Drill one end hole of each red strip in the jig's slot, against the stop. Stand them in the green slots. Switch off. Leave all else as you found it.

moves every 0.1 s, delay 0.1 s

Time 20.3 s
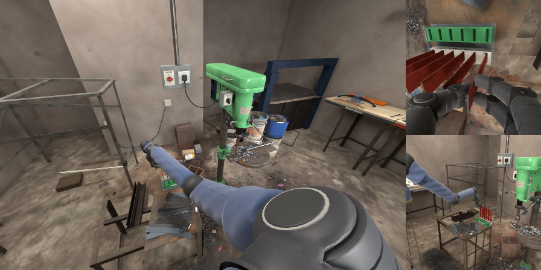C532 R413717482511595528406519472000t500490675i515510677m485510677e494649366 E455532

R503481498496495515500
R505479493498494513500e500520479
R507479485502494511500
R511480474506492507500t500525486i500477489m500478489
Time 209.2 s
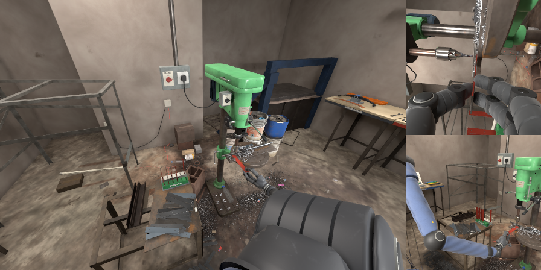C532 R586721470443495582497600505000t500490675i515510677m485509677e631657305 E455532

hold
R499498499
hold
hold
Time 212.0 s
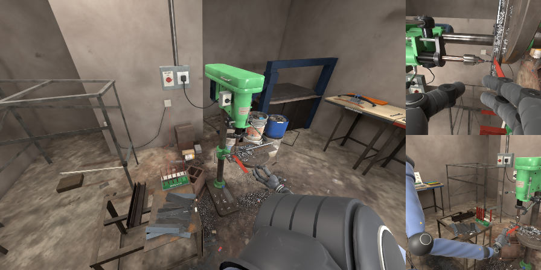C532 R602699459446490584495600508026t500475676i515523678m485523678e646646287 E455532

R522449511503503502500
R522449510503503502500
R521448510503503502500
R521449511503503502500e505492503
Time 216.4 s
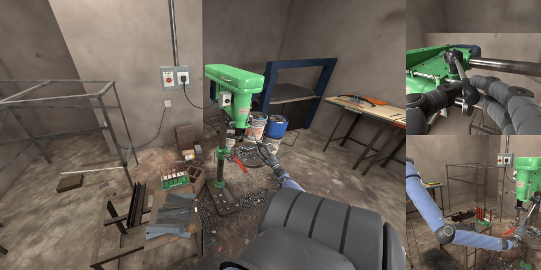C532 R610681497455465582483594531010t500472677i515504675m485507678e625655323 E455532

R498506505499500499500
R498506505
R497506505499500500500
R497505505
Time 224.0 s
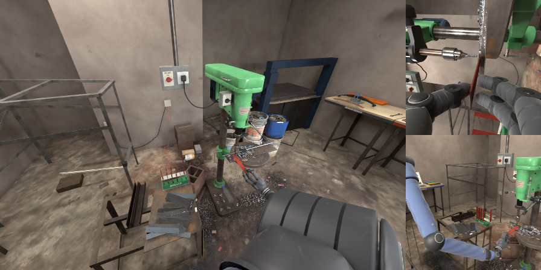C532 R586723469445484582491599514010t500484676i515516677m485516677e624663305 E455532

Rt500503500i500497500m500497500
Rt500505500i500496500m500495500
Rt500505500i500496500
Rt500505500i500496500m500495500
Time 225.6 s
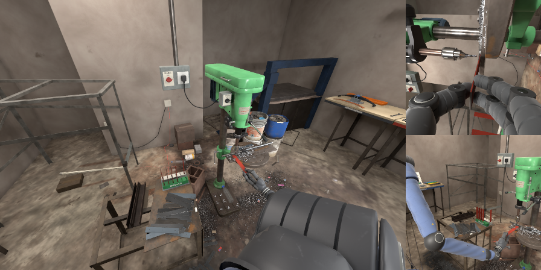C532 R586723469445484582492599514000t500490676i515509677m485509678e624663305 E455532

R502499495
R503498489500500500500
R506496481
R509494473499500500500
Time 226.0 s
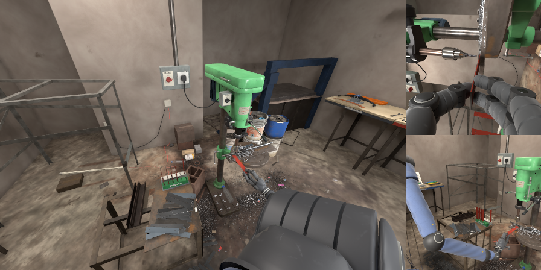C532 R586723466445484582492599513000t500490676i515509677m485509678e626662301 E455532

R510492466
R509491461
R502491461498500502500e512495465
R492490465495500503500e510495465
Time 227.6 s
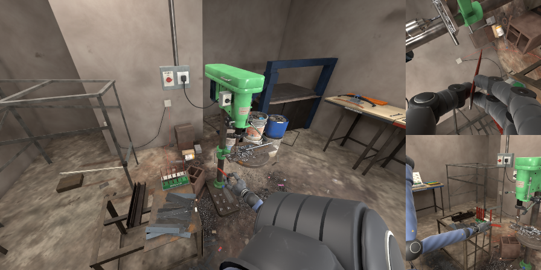C532 R541711446460525588458580458000t500490676i515509677m485509678e625668276 E455532

R459492512484507507500e475516526
R459492512484507507500
R459492512484507507500
R460492512484508507500
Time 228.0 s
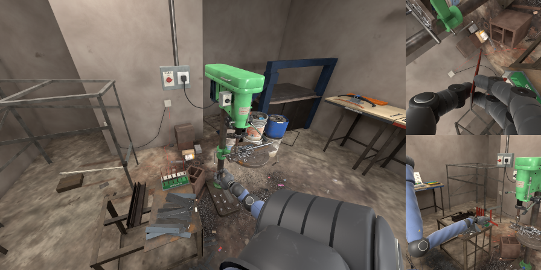C532 R524709451466542584444563446000t500490676i515509677m485509678e614675287 E455532

R460492513484508507500
R460492512484507507500e460515537
R459491512484507508500e454515537
R460492512484507508500e449515536
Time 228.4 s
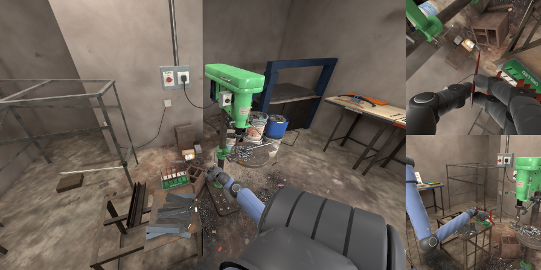C532 R507707457470557576432543441000t500490676i515509677m485509678e597681302 E455532

R461492512484507507500e442514536
R462492512485507507500e433513534
R462492512485507507500e426511531
R460493510485508507500e419508529
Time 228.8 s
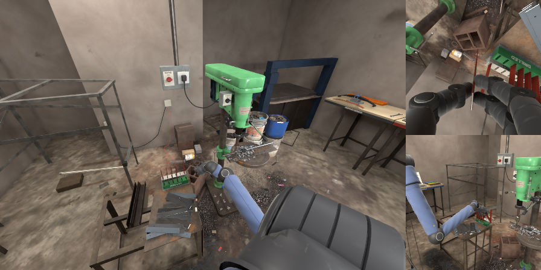C532 R491705462471570565422522441000t500490676i515509677m485509678e570687315 E455532

R459495507487509507500t500528484i500478488
R458499503490510508500
R460503498493511508500
R463504495496511507500
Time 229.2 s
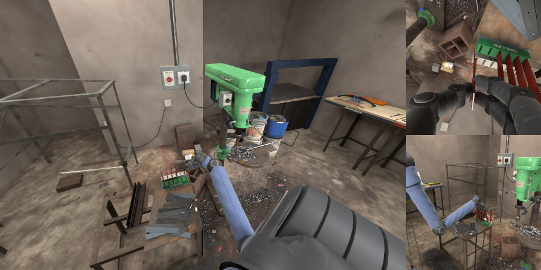C532 R474705464471578556413503450000t500490676i515509677m485509678e547688320 E455532

R471504494498510505500
R479503495500508504500
R489501496
R496499498
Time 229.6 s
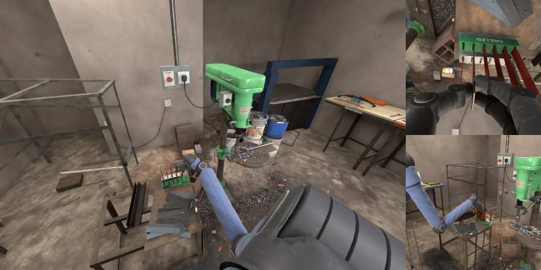C532 R462708463473578557407495462000t500490676i515509677m485509678e548688321 E455532

R499498499500500501500
hold
hold
hold
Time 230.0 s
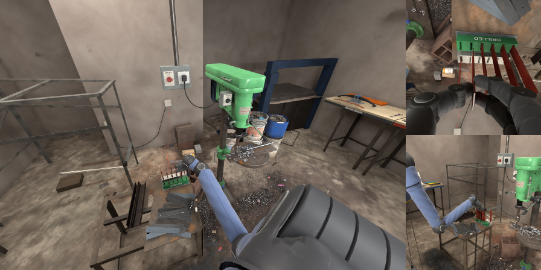C532 R462708463473578557407495463000t500490676i515509677m485509678e547688321 E455532

hold
R501497498
hold
R500497499
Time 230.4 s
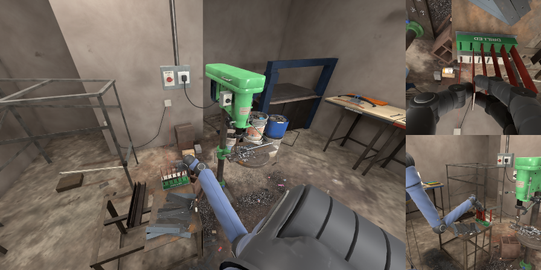C532 R462708463473578557407495463000t500490676i515509677m485509678e547688321 E455532

hold
hold
Rt500527485m500476488
hold
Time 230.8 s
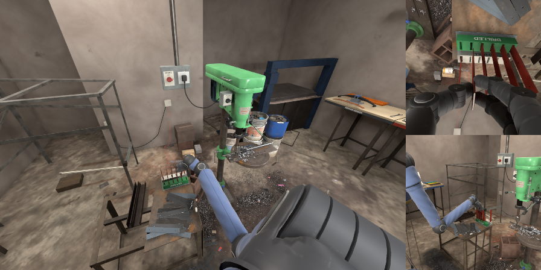C532 R462708463473578557407495463000t500490676i515509677m485509678e546688321 E455532

hold
hold
hold
hold
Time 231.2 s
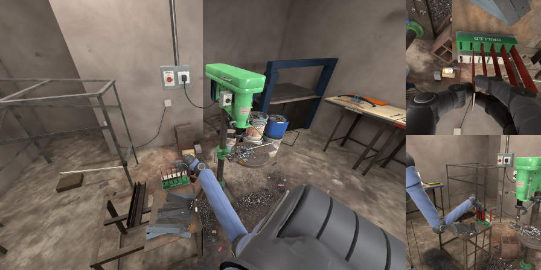C532 R462708463473578557407495463000t500490676i515509677m485509678e546688321 E455532

hold
hold
hold
hold
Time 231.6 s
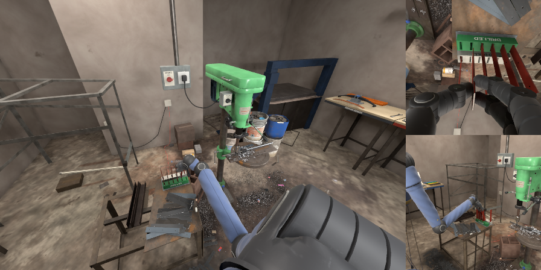C532 R462708463473578557407495463000t500490676i515509677m485509678e546688321 E455532

hold
hold
hold
R501499500501501500500
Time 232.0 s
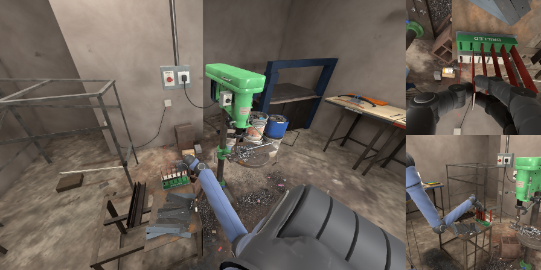C532 R462708463473578557407495463000t500490676i515509677m485509678e546688321 E455532

R501501501501501501500
R501503503501502501500
R500504503501502501500
R500503502
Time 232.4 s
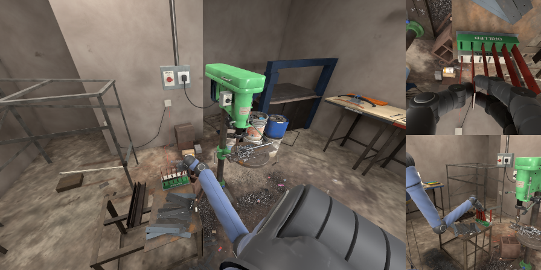C532 R462709464473577558407494465000t500490676i515509677m485509678e549688322 E455532

R500502501501501501500
R500503500
R500504499
R500505498
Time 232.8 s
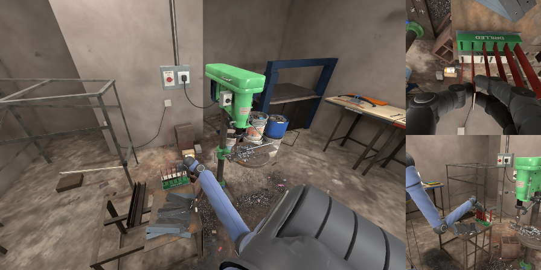C532 R462712465473577559406493466000t500490676i515509677m485509678e551687322 E455532

R500506498
hold
R500501499
hold
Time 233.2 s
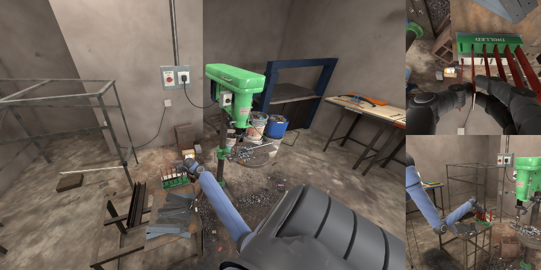C532 R462714465473576559406493466000t500490676i515509677m485509678e552687322 E455532

hold
hold
Rt500526486i500477488m500475487
R500500499
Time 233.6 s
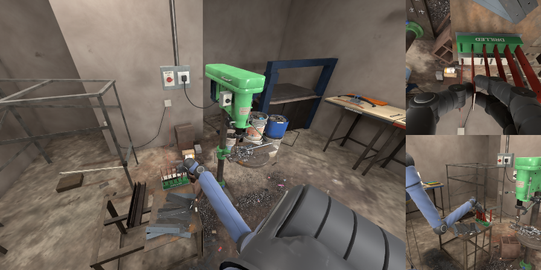C532 R462714465473576559406493466000t500490676i515509677m485509678e552687323 E455532

R502498497498500499500
R504496495496500498500
R501492499493499497500
R496490505490499495500
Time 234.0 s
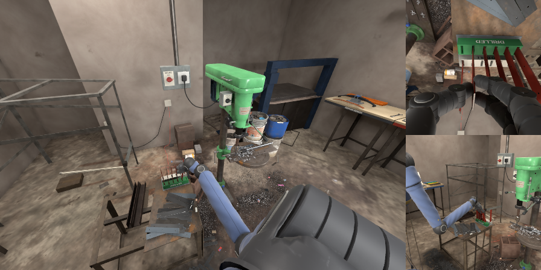C532 R463714464474579555406494466000t500490676i515509677m485509678e545688322 E455532

R491491512487500493500
R488492519484500492500
R487494523483499493500
R488496523484498496500
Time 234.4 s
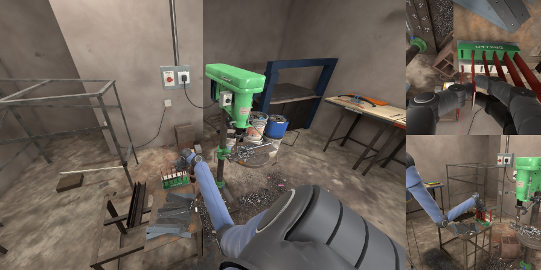C532 R460711470481590538406495465000t500490676i515509677m485509678e520680336 E455532

R493501519486497504500
R497505514489496511500
R498507506492496512500
R499505503495496510500
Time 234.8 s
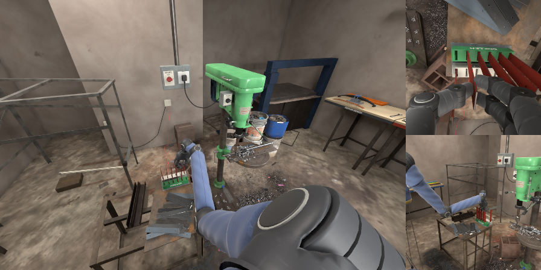C532 R457714477472594520409481462000t500490676i515509677m485509678e500670344 E455532

R500504502497497509500
R501505503496497509500
R501507503495497512500
R502509502495496514500
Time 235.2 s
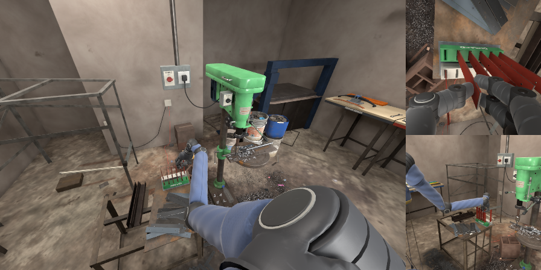C532 R457717479458590512415466459000t500491676i515510678m485510679e493664349 E455532

R501506499497497510500t500525487i500476487m500473485
hold
R499500497
hold
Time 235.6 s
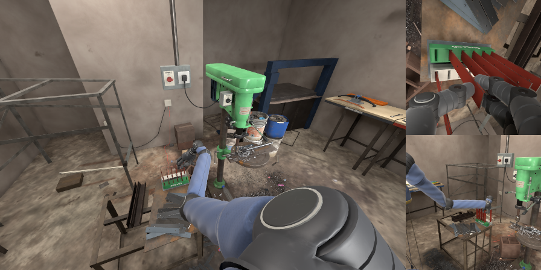C532 R457719479447585507421455458000t500491675i515511678m485511679e490661352 E455532

hold
hold
hold
R500498499
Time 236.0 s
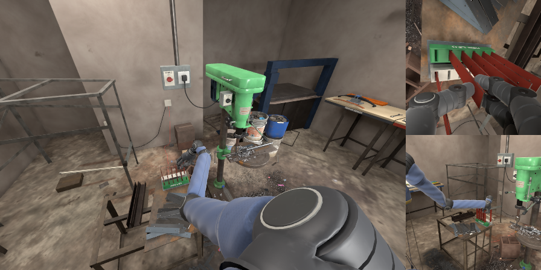C532 R456719479448585508421455458000t500491675i515511678m485511679e490661352 E455532

Rt500523488i500475486m500472484
hold
R501498498
hold
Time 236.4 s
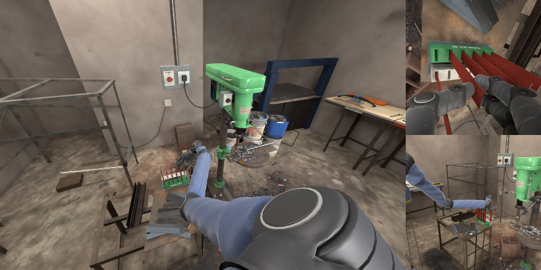C532 R457719479448585507421455458000t500491675i515510678m485510679e490661351 E455532

R500498498
hold
R500498499500500500500
hold
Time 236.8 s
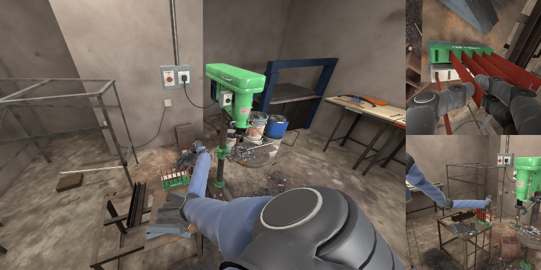C532 R457719479448585507421455458000t500491675i515510678m485510679e490661351 E455532

hold
R500498498
Rt500520491i500478489m500475487
Rt500508497i500490496m500489495
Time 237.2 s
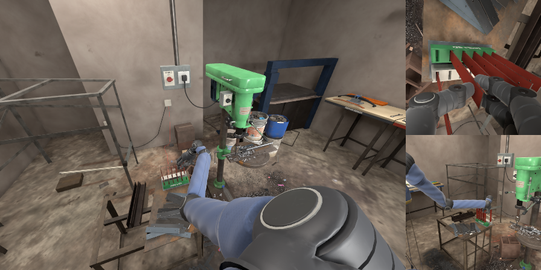C532 R457719479449585508421456458000t500491675i515510678m485510679e490661351 E455532

Rt500499500i500501500m500501500
Rt500498500i500502500m500502500
Rt500497500i500502500m500502500
Rt500496500i500503499m500503499
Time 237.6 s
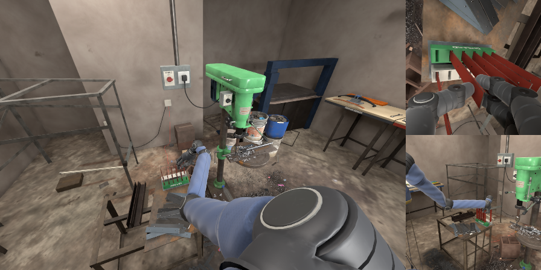C532 R457719479448585507421456458002t500489675i515513679m485513680e490661351 E455532

Rt500494500i500504499m500505499
Rt500493501m500504499
Rt500496501i500502500
Rm500500499
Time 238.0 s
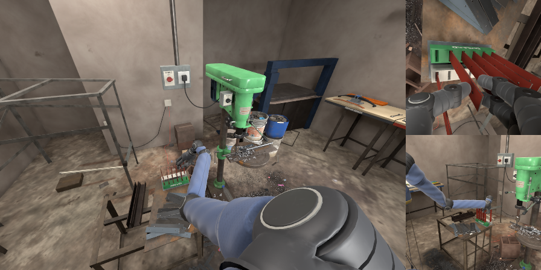C532 R457719479448585507421455458012t500482676i515517678m485517678e490661351 E455532

hold
R500495499
R500491499
R500482499
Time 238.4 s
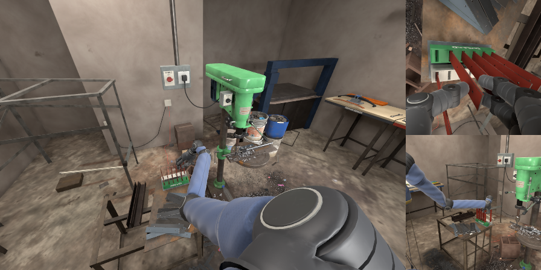C532 R457718479448585507421455458013t500482676i515517678m485517678e489660351 E455532

R500473499500500499500
R499470501501501495500
R499473503503503490500
R500479506504504487500
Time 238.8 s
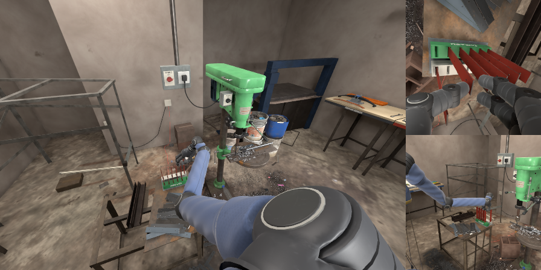C532 R457709480452587509418460459013t500482676i515517678m485517678e486659351 E455532

R500483508505504485500
R500488510505504484500
R499492512506504484500
R499493514506504485500
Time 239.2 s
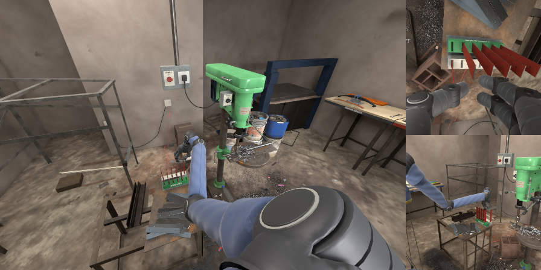C532 R457703485475595518409483462013t500482676i515517678m485517678e502664354 E455532

R499495514506504485500
R500495514505504485500
R500496514505504484500
R500495514506504484500
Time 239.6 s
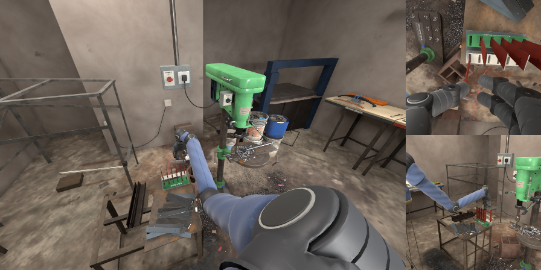C532 R457702491499596526406508468013t500482676i515517678m485517678e516659365 E455532

R500495513506504485500
R500495511505503488500
R501495508503503491500
R501496505502502495500
